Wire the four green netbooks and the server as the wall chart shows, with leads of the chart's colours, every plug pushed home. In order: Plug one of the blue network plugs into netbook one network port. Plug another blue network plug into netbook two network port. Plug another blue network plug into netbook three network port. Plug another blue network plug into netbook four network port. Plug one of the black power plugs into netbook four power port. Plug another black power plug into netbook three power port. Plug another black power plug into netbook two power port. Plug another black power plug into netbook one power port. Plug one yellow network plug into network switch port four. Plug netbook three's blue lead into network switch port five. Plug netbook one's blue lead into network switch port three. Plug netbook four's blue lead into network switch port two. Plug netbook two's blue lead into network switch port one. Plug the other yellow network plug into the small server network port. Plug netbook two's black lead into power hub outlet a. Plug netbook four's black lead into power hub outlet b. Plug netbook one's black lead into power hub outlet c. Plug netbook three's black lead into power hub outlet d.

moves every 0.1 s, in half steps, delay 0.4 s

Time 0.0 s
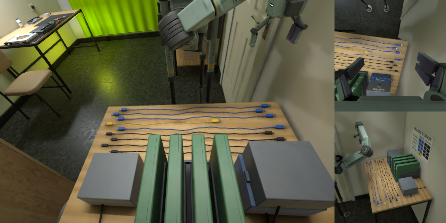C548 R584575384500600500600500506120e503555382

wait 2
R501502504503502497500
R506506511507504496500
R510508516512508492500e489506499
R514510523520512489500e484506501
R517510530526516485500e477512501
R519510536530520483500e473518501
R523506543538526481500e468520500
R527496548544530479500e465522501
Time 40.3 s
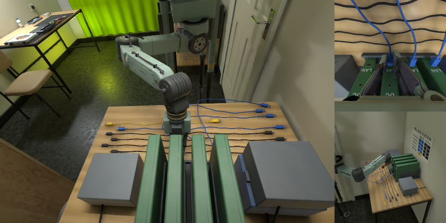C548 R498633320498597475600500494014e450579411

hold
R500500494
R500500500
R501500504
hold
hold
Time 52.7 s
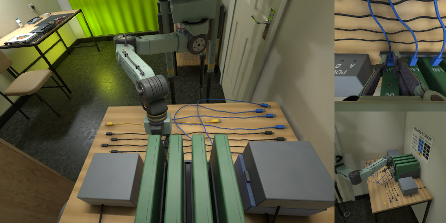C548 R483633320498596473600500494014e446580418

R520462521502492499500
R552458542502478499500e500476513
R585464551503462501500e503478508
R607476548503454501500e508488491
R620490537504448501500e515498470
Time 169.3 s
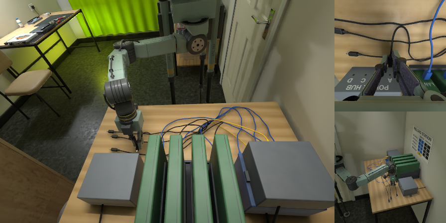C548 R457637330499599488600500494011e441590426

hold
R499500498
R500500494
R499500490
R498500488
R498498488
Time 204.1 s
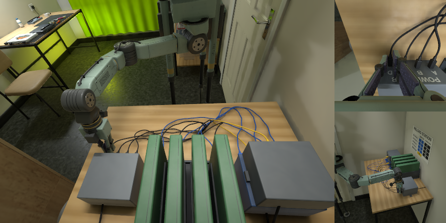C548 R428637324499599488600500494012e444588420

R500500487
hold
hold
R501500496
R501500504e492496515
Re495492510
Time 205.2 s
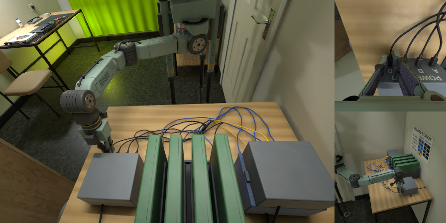C548 R428637323499599487600500494012e444588419

hold
hold
R501500502500500500516
hold
hold
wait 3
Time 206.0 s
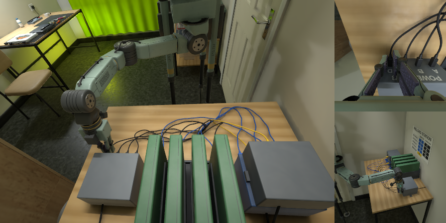C548 R428637323499599487600501494015e444587420

R500498500
R499488503502500499500
R501476508
R510456522
R518438540
R527426561e484458560
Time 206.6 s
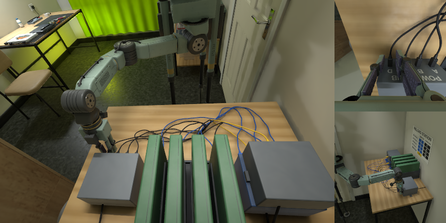C548 R428636323499599487600500494028e444587420

R535428573
R539430578
R539432578
R534440569e496468556
R527452554e500472544
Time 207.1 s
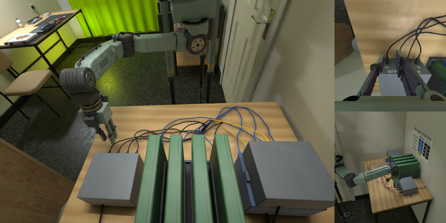C548 R432622333498599487600501494028e442581427

R519468538e501480529
R513480525
R507490515
hold
hold
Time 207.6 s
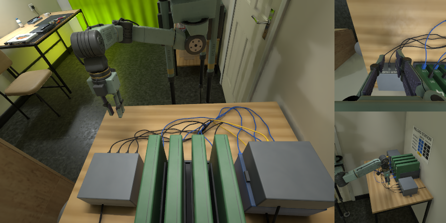C548 R441607350498599487600501494028e440573444

hold
hold
hold
hold
hold
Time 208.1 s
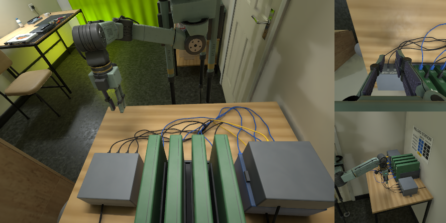C548 R442605353499599488600500494028e440571447

hold
hold
hold
hold
hold
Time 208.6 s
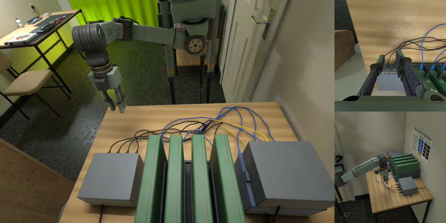C548 R442605353499599488600500494028e440571447

hold
hold
hold
hold
hold
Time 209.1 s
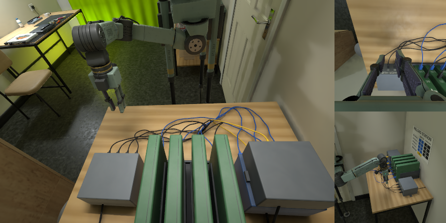C548 R442605353499599488600500494028e440571447

done
